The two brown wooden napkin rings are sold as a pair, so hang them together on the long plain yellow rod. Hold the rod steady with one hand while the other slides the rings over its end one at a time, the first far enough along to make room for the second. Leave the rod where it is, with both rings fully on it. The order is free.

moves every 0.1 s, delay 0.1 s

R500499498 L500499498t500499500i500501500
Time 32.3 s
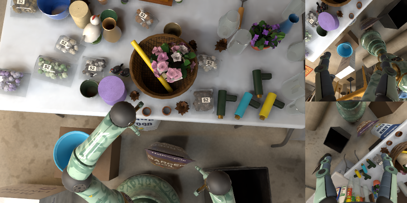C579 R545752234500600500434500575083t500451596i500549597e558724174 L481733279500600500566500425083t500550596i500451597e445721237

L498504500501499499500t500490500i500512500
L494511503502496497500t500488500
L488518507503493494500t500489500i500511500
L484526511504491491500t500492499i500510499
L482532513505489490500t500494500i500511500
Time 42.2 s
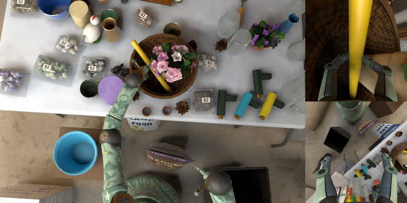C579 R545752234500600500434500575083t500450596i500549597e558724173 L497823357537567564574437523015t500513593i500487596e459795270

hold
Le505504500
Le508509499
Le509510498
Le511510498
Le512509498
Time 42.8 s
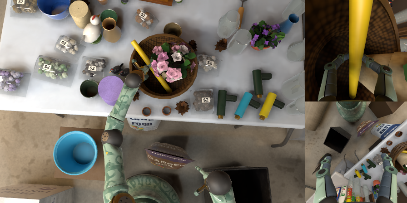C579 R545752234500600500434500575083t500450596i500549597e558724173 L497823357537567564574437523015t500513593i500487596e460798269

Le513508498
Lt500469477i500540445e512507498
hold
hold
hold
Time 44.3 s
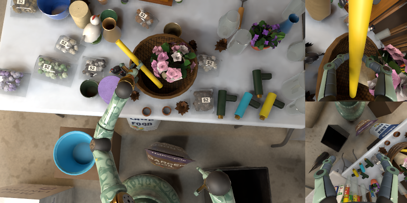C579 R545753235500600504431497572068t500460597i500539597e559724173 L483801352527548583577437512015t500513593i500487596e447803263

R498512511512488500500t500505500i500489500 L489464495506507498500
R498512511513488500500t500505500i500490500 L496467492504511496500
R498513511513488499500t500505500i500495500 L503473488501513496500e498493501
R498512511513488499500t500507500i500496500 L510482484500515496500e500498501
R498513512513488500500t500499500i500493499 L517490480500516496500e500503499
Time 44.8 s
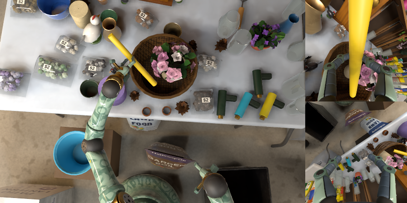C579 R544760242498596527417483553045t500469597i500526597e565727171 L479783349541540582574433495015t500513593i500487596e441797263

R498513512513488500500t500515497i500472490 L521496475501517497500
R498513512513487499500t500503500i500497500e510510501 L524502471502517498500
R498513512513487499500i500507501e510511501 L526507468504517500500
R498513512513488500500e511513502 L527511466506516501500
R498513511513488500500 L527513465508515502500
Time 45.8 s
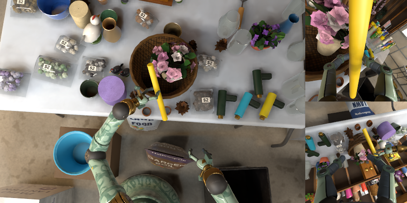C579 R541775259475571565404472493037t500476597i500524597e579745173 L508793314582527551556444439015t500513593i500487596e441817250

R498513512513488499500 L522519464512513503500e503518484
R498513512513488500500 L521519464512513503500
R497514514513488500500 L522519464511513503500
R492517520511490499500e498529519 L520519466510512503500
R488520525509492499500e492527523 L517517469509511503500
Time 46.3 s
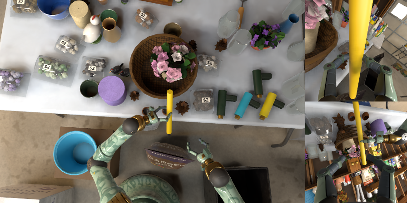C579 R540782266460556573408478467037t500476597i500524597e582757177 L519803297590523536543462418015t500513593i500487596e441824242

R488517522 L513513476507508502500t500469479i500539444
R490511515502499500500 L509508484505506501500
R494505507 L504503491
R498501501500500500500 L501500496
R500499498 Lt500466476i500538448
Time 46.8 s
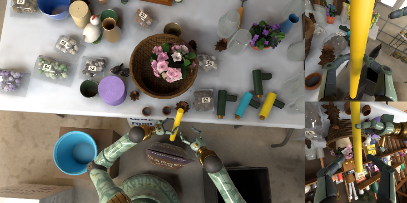C579 R535790277455550575411482459037t500476597i500524597e577765186 L525809286594522526532473409015t500515594i500489594e441827238

Lt500465474i500538452
hold
hold
R499499497 L500499500
R499498496
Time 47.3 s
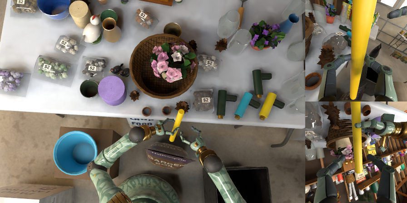C579 R535790277455550574411482459037t500476597i500524597e577766186 L526809286594522526532473409015t500516595i500490593e441827238

hold
Lt500464473i500538454
hold
hold
R496502505
R492506511
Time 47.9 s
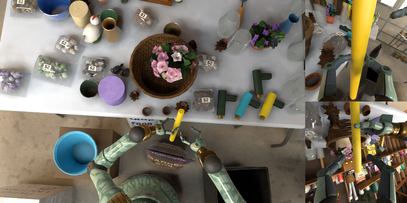C579 R535790277455550574411482459037t500476597i500524597e578765186 L526809286594522526532473409015t500516595i500490593e441827238

R490508514
R490508514
R491507512
R492506510t500505500i500495500
R493506509 Lt500464472i500539455
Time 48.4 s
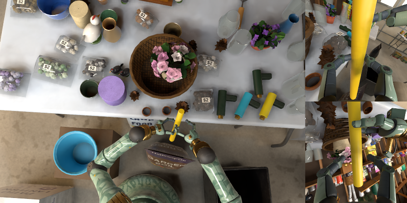C579 R530794285455550574411482459037t500476597i500524597e571770193 L526809286594522526532473409015t500516595i500490593e441827238

R493506508t500505500i500495500
Rt500506500i500495500
R499500500t500506500i500495500
Rt500506500i500495500
R499499498t500506500i500495500
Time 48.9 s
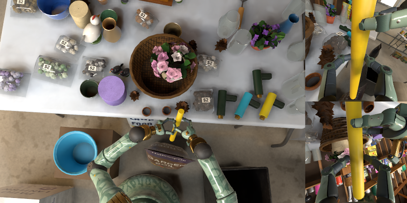C579 R528797288455550574411482459020t500485597i500516597e567772196 L526809286594522526532473409015t500516595i500489593e441827238

Rt500508497i500489497
Rt500523487i500468480
Rt500532473i500459458
Rt500534468i500459450
hold
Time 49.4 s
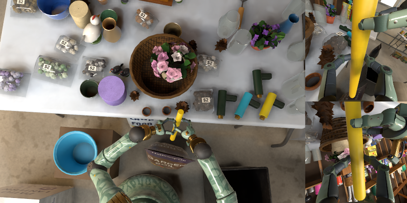C579 R527797288455550574411482459015t500488596i500515596e567772196 L526809286594522526532473409015t500516595i500489593e441827238

Rt500533470i500459451
Ri500459453 Lt500470481i500537469
Lt500488496i500519491
Lt500501500i500499500
Lt500503500i500498499
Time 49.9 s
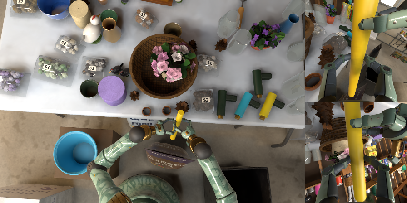C579 R527797288455550574411482459015t500488595i500514595e567772196 L526809286594522526532473409017t500517595i500489595e441827238

Lt500504500i500496500
Lt500507500i500491501
Lt500507501i500490502
Lt500503501
L498499498t500504501i500492501
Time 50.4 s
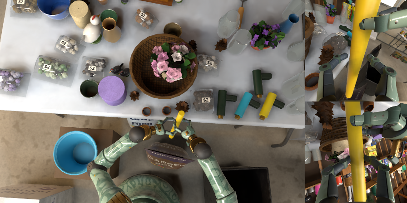C579 R527797288455550574411482459015t500488595i500514595e567772196 L526809286594522526532473409036t500525596i500478596e441827238

L491498496501500501500t500510500i500487501
L481496495500500502500
L471497496499499505500
L466500498499498509500
L469504501498497513500
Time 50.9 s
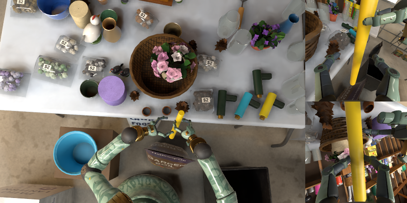C579 R527797288455550574411482459015t500488595i500514595e567772196 L516809285592528527534474410057t500535596i500466597e435825235

L474507505498496515500
L476509507498496515500
L477509508498496516500
L477509508498496516500
L477509507497496516500
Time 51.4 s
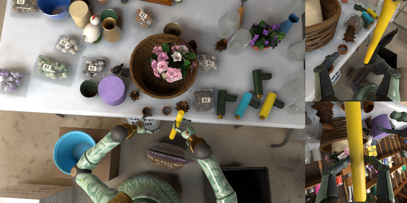C579 R527797288455550574411482459015t500488595i500514595e567772196 L501814289578554532547483414058t500535596i500466597e426817235

L477509507497496516500
L477509507498496516500
L477509507498496516500
L478511508498497515500
L486517510498497513500
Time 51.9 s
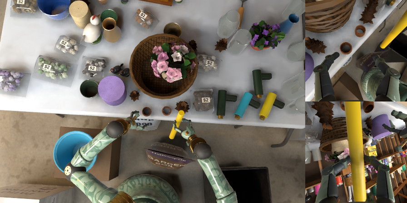C579 R527797288455550574411482459015t500488595i500514595e568772196 L488820294556576534557494418058t500535596i500466597e422810237

L495523511499497510500
L502521509499499506500
L505515506
L504507502
L501501500
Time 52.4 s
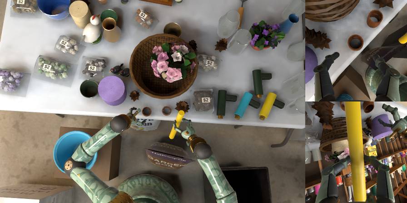C579 R527797288455550574411482459015t500488595i500514595e568772196 L487831299544583533560500420058t500535596i500466597e422806241

L500499499
hold
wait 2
L504507502501499500500
L509516506
L511519508
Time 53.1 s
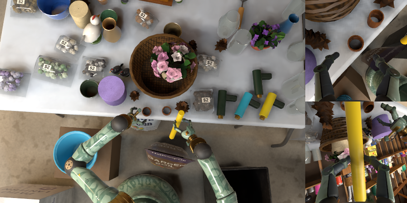C579 R527797288455550574411482459015t500488595i500514595e568772196 L488834300544583534560501420058t500535596i500466597e424806243

L510518507t500493500i500504500
L509516506
L508514505i500504500
L504507502t500499500i500505500
Rt500533472i500459452 L501501499
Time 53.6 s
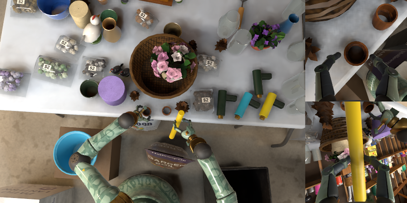C579 R527797288455550574411482459015t500488594i500514595e568772196 L493843304544583534560501420049t500529596i500469597e427807247

Lt500500501i500505500
Lt500498500i500505500
Lt500497500i500505500
Lt500497500i500505500
Lt500493499i500511498
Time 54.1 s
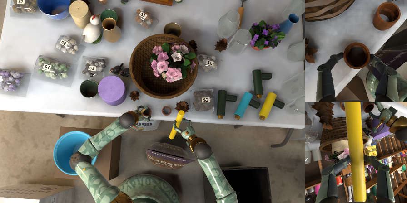C579 R527797288455550574411482459015t500488595i500514595e568772196 L493843304544583534560501420042t500528596i500475597e427807247

Lt500475492i500534484
Lt500462479i500546463
Lt500459474i500546456
Lt500459473i500547455
Lt500460474
L499497499
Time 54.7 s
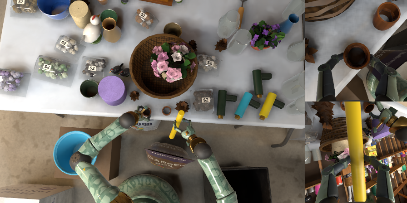C579 R527797288455550574411482459015t500488595i500514595e568772196 L493843304544583534560501420037t500525596i500477596e427807247

L500488499
L501476498
L506464498498502500500
L511455497497503500500e506482517
L516451496496504500500
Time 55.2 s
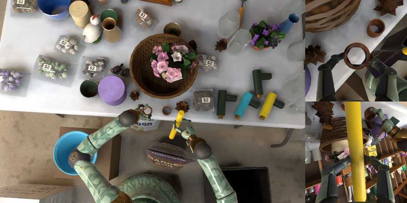C579 R527797288455550574411482459015t500488595i500514595e568772196 L495831304545584532559499419037t500525596i500477596e427803250

L519451496496505500500
L518454497496504500500
L516457497496504500500e507441518
L513456497496504500500e508417511
L514452498496503500500e514418504
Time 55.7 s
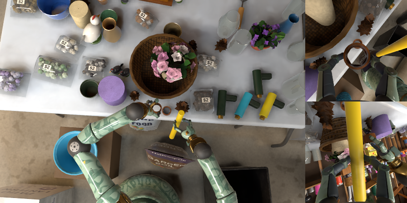C579 R527797289455550574411482459015t500488595i500514595e568772196 L505806303547586521552493415037t500525596i500477596e431782260

L517449498496504500500
L520449497496505501500
L521450496496505501500
L523451493495505500500
L527457489495505500500
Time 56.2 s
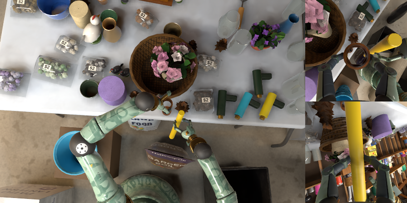C579 R527797288455550574411482459015t500488595i500514595e568772196 L516779302547588511545486412037t500525596i500477596e442749261

L531466484496506501500
L526481483497505501500
L515500486498502501500
L505507491499501500500
L501504495
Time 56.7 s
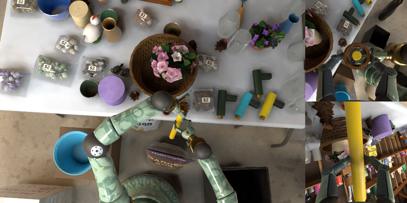C579 R527797288455550574411482459015t500488595i500514595e567772196 L528769295546589501538481410037t500525596i500477596e455738260

hold
hold
hold
hold
L499504498
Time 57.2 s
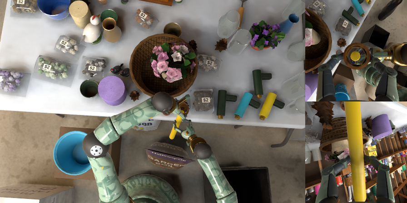C579 R527797288455550574411482459015t500488595i500514595e568772196 L528769295546589501538481409037t500525596i500477596e455738260

L498510497
L498512496500500501500
L499512496
L499512496
L499512495
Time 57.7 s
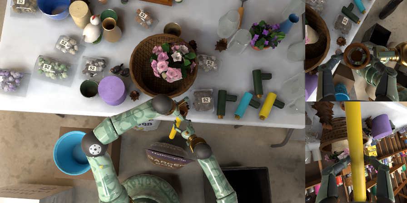C579 R527797288455550574411482459015t500488595i500514595e568772196 L528776294546589501538481409037t500525596i500477596e453741261

L498513494
L498516494
Rt500533473i500460451 L498518494
L499519493
L499518494
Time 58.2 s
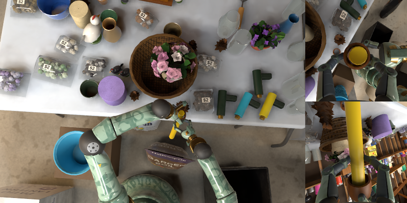C579 R527797288455550574411482459015t500488595i500514595e568772196 L527786291546589501538481409037t500525596i500477596e451744262

L498515494
L498508496
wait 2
L500499498
Lt500466484i500543469
Lt500487497i500523493
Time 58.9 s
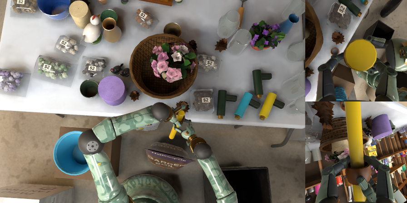C579 R527797288455550574411482459015t500488595i500514595e568772196 L527790290546589501538481409037t500525596i500477596e450745263

Lt500501500i500499500
Lt500503500i500497500
Lt500504500i500495500
Lt500506500i500493500
hold
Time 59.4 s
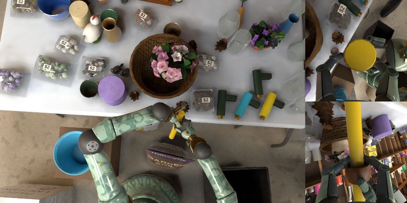C579 R527797288455550574411482459015t500488595i500514595e568772196 L527790290546589501538481409047t500530596i500472597e450745263

Lt500502501i500497500
L499498498t500503501i500496500
L495490498
L488483499
L477488502502500499500
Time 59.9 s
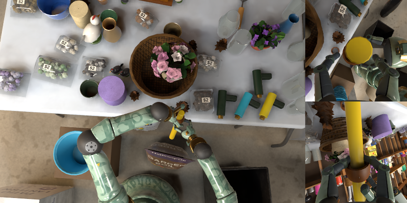C579 R527797288455550574411482459015t500488595i500514595e568772196 L525788290546589501538481409057t500535597i500466597e449745262

L467500506503499499500
L467519508505497499500
L472536508508496499500e473545500
L480545507509496499500e477560501
L487548505508496498500e487581500
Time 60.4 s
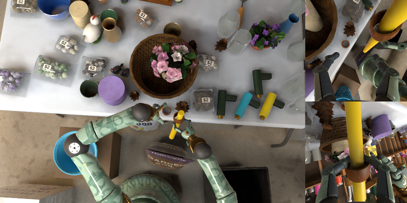C579 R527797288455550574411482459015t500488595i500514595e568772196 L510797295547587511542489410058t500535597i500466597e434759261

L490549504508496498500e494582493
L490549504508495498500
L496545506506496499500
L505540507504498499500
L509529506
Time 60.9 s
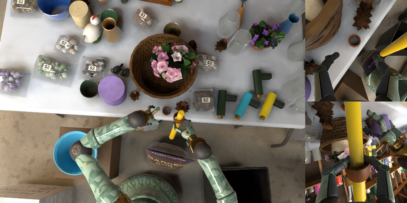C579 R527797288455550574411482459015t500488595i500514595e568772196 L507824299549583526548499412058t500535597i500466597e430794257

L508518504
L504508502
hold
L499499498
hold
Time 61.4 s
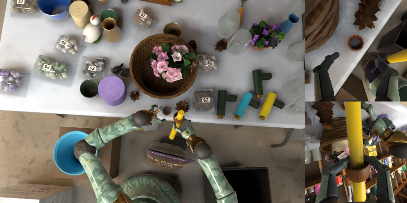C579 R527797288455550574411482459015t500488595i500514595e568772196 L510831301549583527548500413058t500535597i500466597e433797258

L500500499
L503505501
L507510502501500500500
L508513503
L509515504
L509515504500499500500
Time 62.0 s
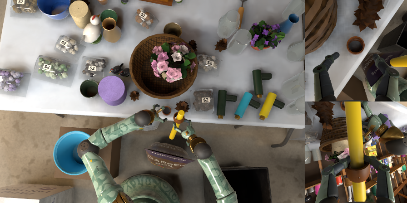C579 R527797288455550574411482459015t500488595i500514595e568772196 L512835303549583527548500413058t500535597i500466597e437801258

L508513504t500494500i500505500
L507511503
L506509502i500505500
Li500505500
L500500499i500505500
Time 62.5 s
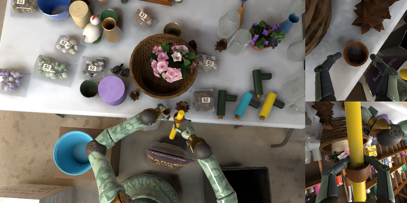C579 R527797288455550574411482459015t500488595i500514595e568772196 L517843305549583527549500413049t500530597i500470597e443808258

Li500505500
Lt500498500i500505500
Lt500497500i500505500
Lt500496500i500505500
Lt500492499i500513498
Lt500474492i500535483
Lt500461479i500546462
